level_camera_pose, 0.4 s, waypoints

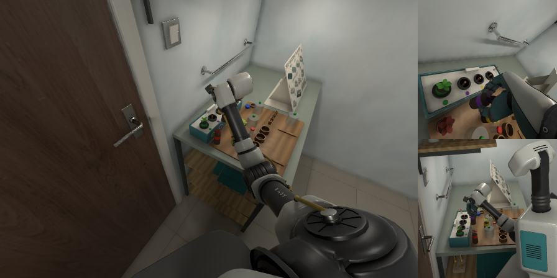R 93 465 603, 0 100 4, -2 -4 100, 27, tips 16 24 124, 24 66 125, 6 65 126, -10 40 62, -21 39 56. Base. Head -28 45. Camera 623, 2 74 67, 100 -2 0
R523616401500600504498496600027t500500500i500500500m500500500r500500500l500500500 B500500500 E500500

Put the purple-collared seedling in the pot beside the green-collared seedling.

R509615413501600504516496599012t500513497i499494498m500492497r500501495l500501497
